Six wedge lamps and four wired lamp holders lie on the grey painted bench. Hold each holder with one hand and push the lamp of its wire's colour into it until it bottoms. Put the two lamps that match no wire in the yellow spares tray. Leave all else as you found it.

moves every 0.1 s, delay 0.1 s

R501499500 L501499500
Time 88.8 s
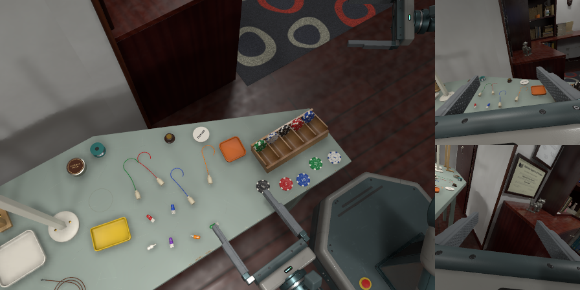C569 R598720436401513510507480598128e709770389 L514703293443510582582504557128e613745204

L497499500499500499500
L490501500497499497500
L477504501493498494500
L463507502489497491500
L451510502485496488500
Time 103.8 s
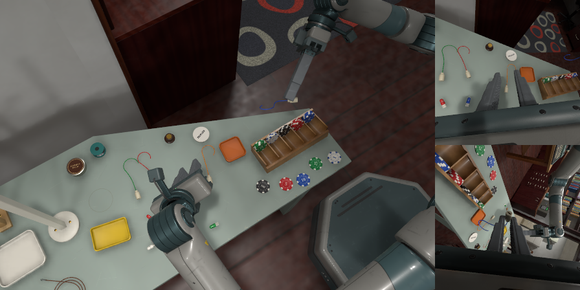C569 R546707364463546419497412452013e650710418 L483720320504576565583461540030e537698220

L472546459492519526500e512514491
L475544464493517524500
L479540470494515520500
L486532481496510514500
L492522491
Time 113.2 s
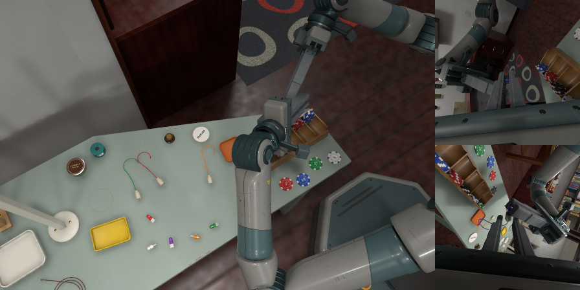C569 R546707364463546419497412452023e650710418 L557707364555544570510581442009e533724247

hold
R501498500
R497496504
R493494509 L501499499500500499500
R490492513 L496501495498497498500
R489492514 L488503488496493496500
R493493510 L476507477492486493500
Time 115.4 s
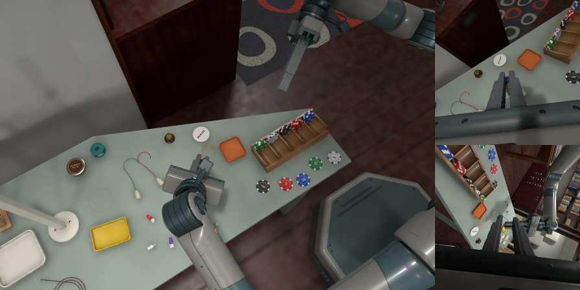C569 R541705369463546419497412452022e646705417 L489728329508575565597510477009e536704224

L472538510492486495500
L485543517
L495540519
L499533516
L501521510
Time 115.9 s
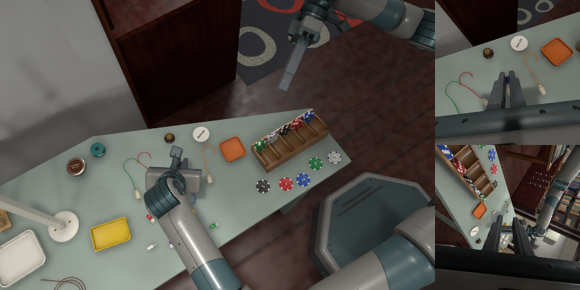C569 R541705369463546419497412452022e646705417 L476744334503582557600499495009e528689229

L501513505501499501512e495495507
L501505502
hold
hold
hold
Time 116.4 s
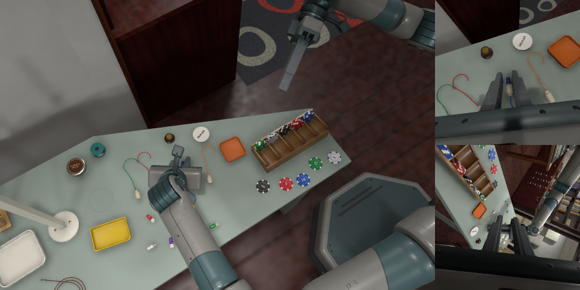C569 R541705369463546419497412452022e646705417 L476750337502582558600500496021e527685231

hold
hold
L503498498
L503498497
hold
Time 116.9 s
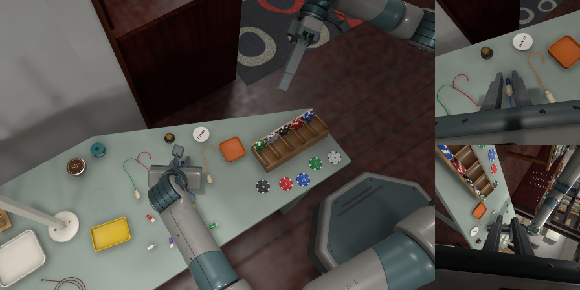C569 R541705369463546419497412452022e646705417 L476750337502582558600500496021e527685231

hold
hold
hold
hold
hold
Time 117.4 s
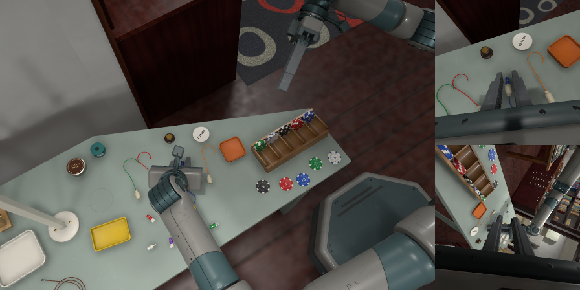C569 R541705369463546419497412452022e646705417 L476750337502582558600500496021e527685231

hold
hold
hold
hold
hold
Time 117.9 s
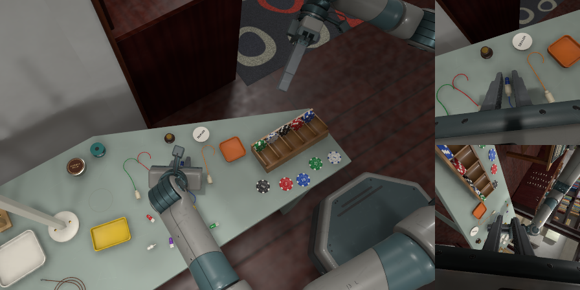C569 R541705369463546419497412452022e646705417 L476750337502582558600500496021e527685231

hold
L502494497
L502489495
L501481493501496500500
L500476490502492501500
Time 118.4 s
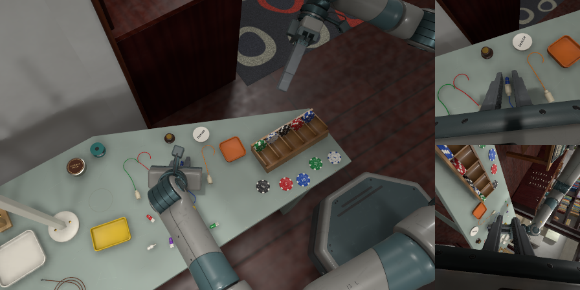C569 R541705369463546419497412452022e646705417 L476749336502582558600500496021e527685230

L496474488503486501500
L493475486504481502509
L490477484505478502500
L488481482506476502500
L487486480506476502500
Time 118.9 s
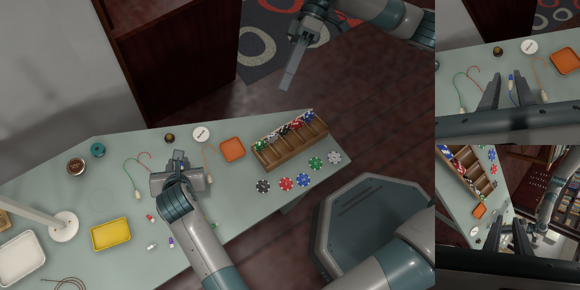C569 R541705369463546419497412452022e646705417 L474740332488579560599502517030e533696224

L486493479506476502500
L487501479506476503500
L487507479506476503500
L489513481506476503500
L490514483505478502500
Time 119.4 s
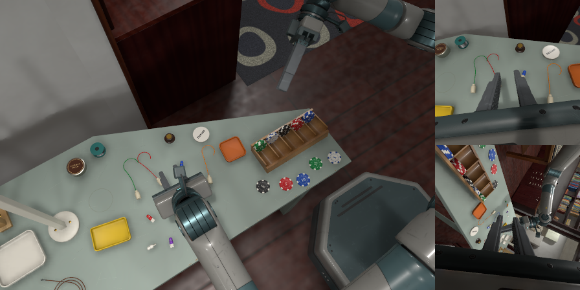C569 R541705369463546419497412452022e646705417 L468738323464573559586502550030e542709218

L493512487504482502500
L495508491503487501500
L498505495502492501500
hold
hold
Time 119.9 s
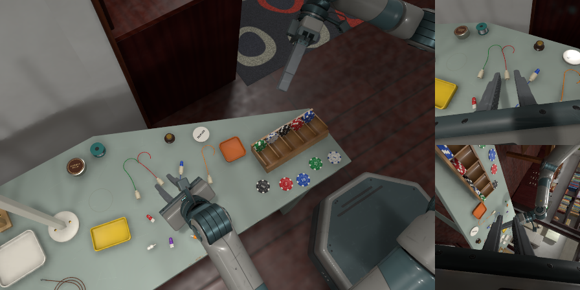C569 R541705369463546419497412452022e646705417 L464743318449569552571500570030e548718217

hold
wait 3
L501499501
hold
hold
hold
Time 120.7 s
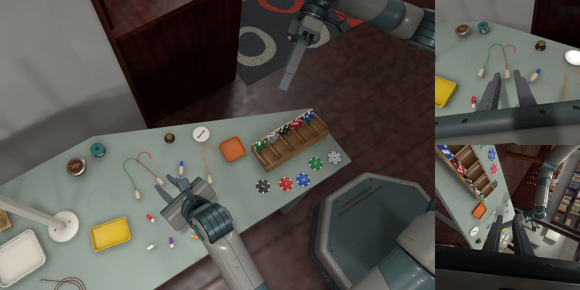C569 R541705369463546419497412452022e646705417 L464744318448568552571500571030e548718217

hold
L499503501
L497507502500501500500
L495512504
L495514505500502500500
L496513504
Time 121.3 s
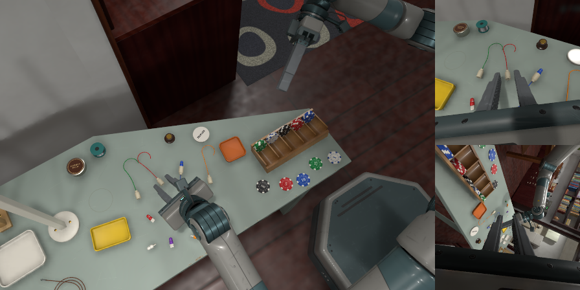C569 R541705369463546419497412452022e646705417 L462747319449568552571500570030e548718218

L497510503
hold
hold
L501499500
L501499500500500501470
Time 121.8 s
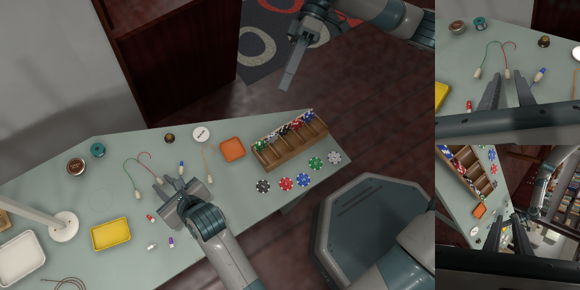C569 R541705369463546419497412452022e646705417 L461750320449569552572500569030e547719219

hold
hold
hold
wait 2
R502496500499502500508 L503494498
R504493501496504499500 L505488498501499499500e498494498
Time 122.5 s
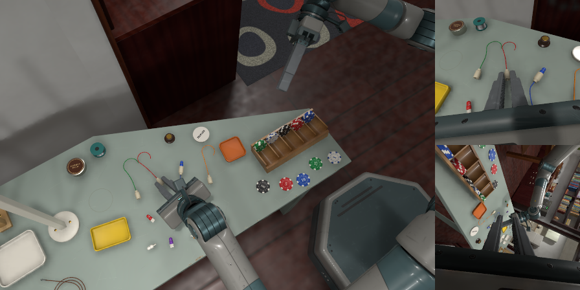C569 R541705369463546419497412452026e646705417 L461750320449568552572501569013e547719219

R506487502492507497500 L510476499502498495500
R508482503489510495500 L516464502504496491500
R507477503486512494500 L522451506507493485500
R504475501484514494500 L528444511511490481500
R499477500483514494500 L535441516513489477500
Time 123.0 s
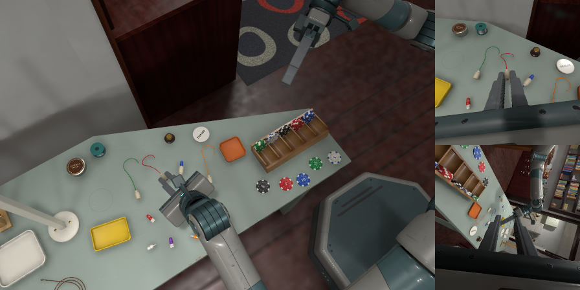C569 R543699370455537419486407465030e650709419 L466738321454570554567488573013e546716218

R493479498483515494500 L540441520516489475500
R486484495484514493500 L544444522517490473500e485485510
R481488494484515493500 L546448523519491473500e489491509
R478492493484515493500 L547455524520492473500e493498509
R477496492483515494500 L547462525521493473500e498508508
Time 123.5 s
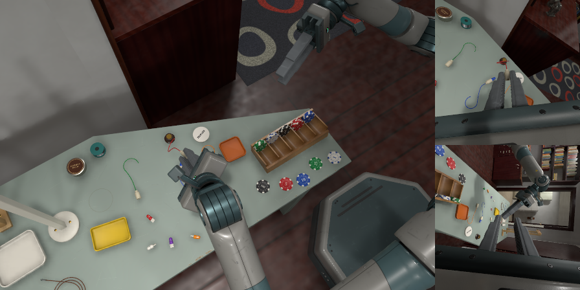C569 R538692369441524423471405492030e653715419 L483715330470570565543449574013e540711222

R477498491485513495500 L546468526522495472500
R476500489487511495500 L545472526523496472500
R476501486491508497500e489504486 L544475525523497472500
R477502483495506498500 L543476524522497472500
R482502484 L542477523522498472500
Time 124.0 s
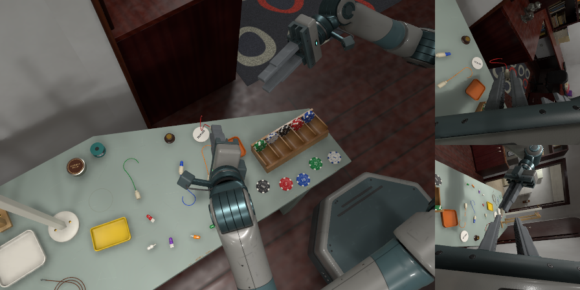C569 R527692364430515430464408516030e651720413 L501702341489554584510417555013e541717226

R488501488 L541478523522498472500
R495500493 L540479522522498473500
L538480521521498475500
R501499499 L531483516517499479500
L522487511513500485500
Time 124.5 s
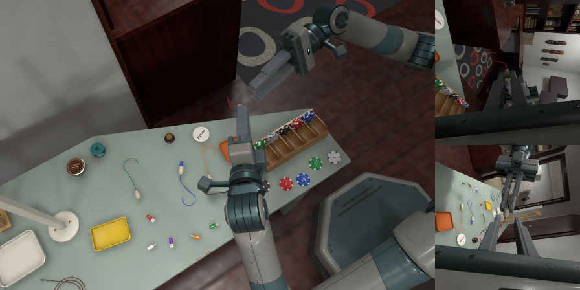C569 R523693360429515431464408517030e648719410 L518694351502527596474407526013e547732231

L513492506
L507496502504500496500
hold
hold
hold
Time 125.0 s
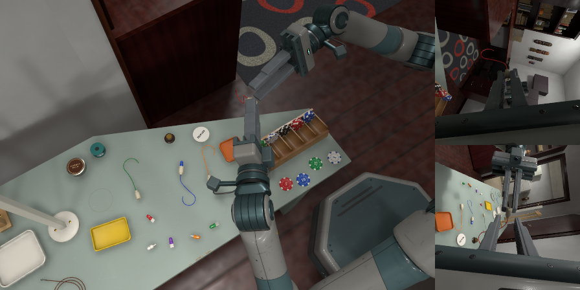C569 R523692360429515431464408517030e648719410 L522692353504517598464408518013e551738234

L501499500
hold
R501499499499500500496
R499499497
R496499494500499501500
R493500491
R491500489
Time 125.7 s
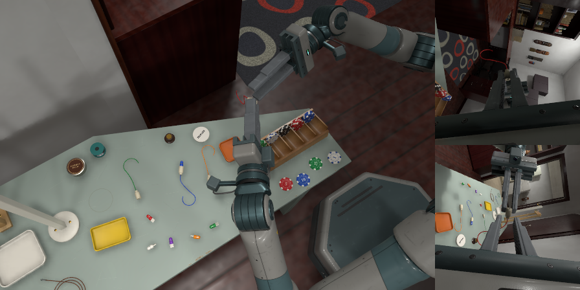C569 R522693359429514431464408518026e647719409 L522692353504517598464408518013e551738234

R492500490
R494500493500500500500
hold
hold
R501499499
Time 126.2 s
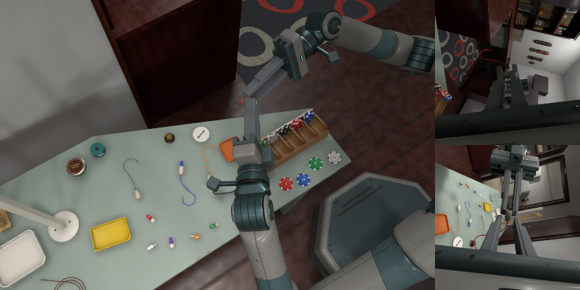C569 R519693356430514430465408517026e644718406 L522692353504517598464408518013e551738234

R501499499500500500474
hold
hold
hold
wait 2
R504499499503498503500 L502498500500500500510
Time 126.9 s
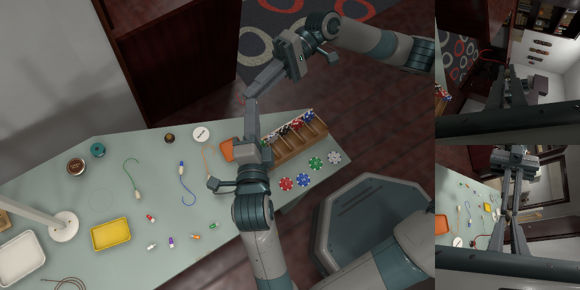C569 R518693356430514430464408517013e644718406 L521692353504517598464408518013e551738234

R506500498506496506500 L502498499
R509501496512492512500 L501498495
R512502494517489516500 L501498490499500501500
R515503493521486520500 L498497481498500503500
R518506493523485521500 L493497473496500505500
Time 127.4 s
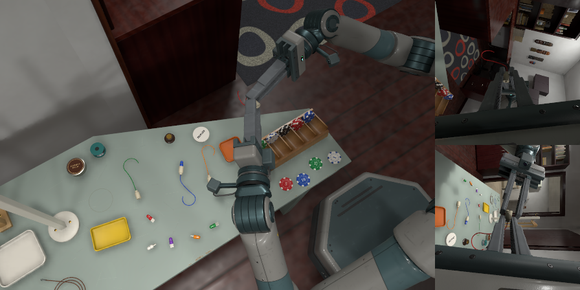C569 R521693355434514426478403502013e643718405 L522692351504519598464409519024e551738233

R518507494524485522500 L486502468491501511500
R517504493524485523500 L480512466484502516507
R516504493524484523500 L474517464480502522500
R516505494524484523500 L471520464477502524500
R517505494523484522500 L468522463475502525500
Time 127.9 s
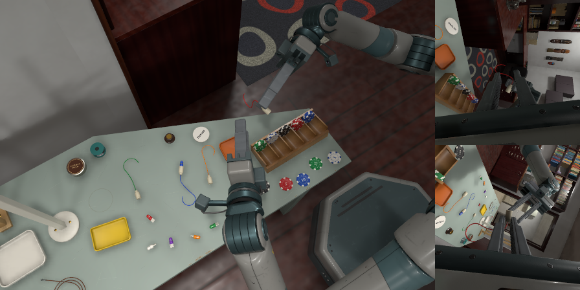C569 R527696352446521419514407466013e642717405 L514696337500536593484408536030e550732227

R517505494523485522500 L466523463474503526500
R516505494524485522500 L464524463474503525500
R516505495524485523500e498487506 L462526463474503525500
R516505495524484523500 L460527463474504524500
R516506496524484523500 L458528463474505524500
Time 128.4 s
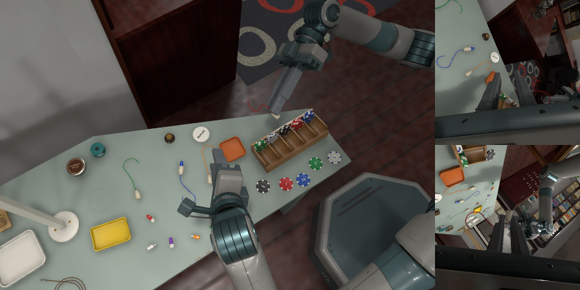C569 R534699350455533417551433446013e641713407 L499706322485565574517428567030e546719220

R516506496524485522500 L455531463475506523500
R515506496523485522500 L452534464476507522500e499485491
R515506496523485522500 L450538465477509521500e500487491
R514506496523484522500 L448540467478510520500
R514505496524484523500 L447542471480511519500
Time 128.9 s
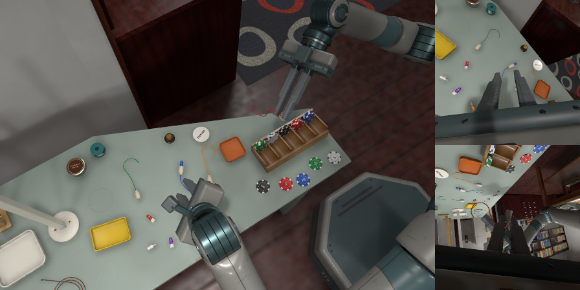C569 R540702348460547421580475445013e642709410 L479721306469580551543465583030e545712217

R514505496524485523500 L447543474482512518500
R514506497524485523500 L451542479485511516500
R514505497523485522500 L457540484488510514500
R513505497523484522500 L470532490492507510500
R513505497523484522500 L481522495495504506500
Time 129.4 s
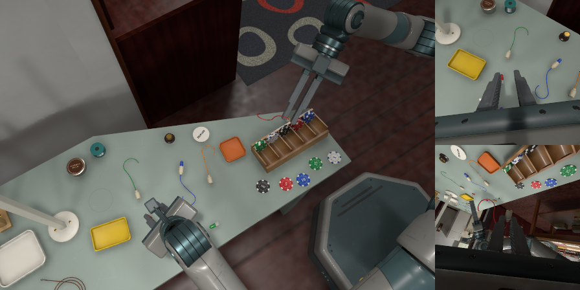C569 R545705347459559430591521464013e644707413 L458739297458583537561496579030e545710215

R513504498523485522500 L492512498
R513504498523485522500
R513504497523485522500e509495511
R512504497522486521500
R510502498518489517500
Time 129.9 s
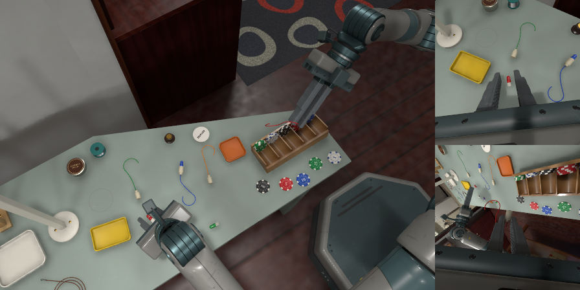C569 R550707346452566442582557497013e647706418 L454744296456582536563500578030e545710216

R507501498512492512500
R505500499507495507500
hold
hold
hold
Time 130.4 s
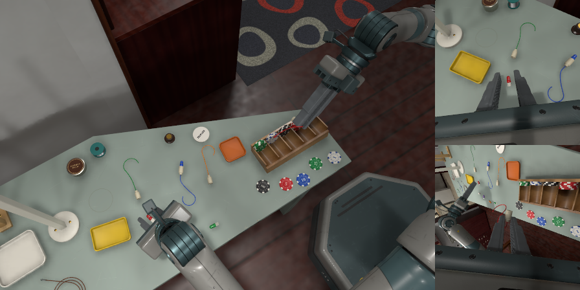C569 R552708346448567447573567514013e650705420 L454744296456582536563500578030e545710216

L500503501500500500495
L499508502500501500500
L498513503
L498515503
L498513503
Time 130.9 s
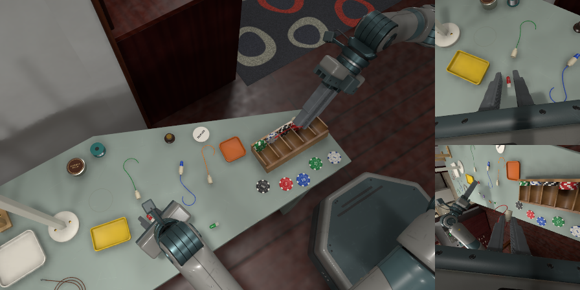C569 R552708346448567447572568514013e650705420 L453747297456582536564500577025e544710216

L499510502
hold
hold
hold
L501499499500501500476
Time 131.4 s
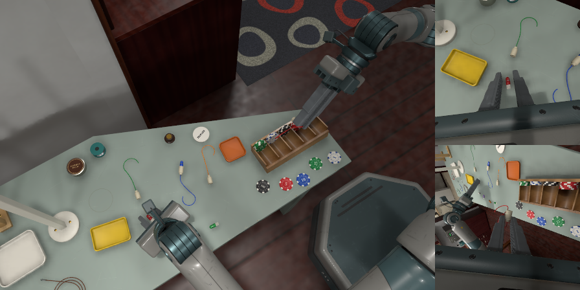C569 R552708346448567447572568514013e650705420 L453751298456582536564500577025e544711217

hold
hold
hold
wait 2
L503495500
L505490500
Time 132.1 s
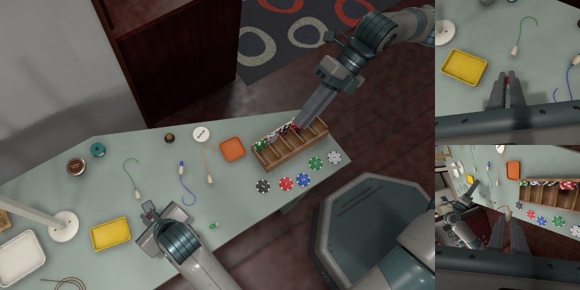C569 R552708346448567447572567514013e650705420 L453751297456582537564500577009e544711217

L513482504501499499500
L522475511502498498500
L534472521503498495500e496492500
L544470530503498493500e493489502
L551472536503499492500e490488505
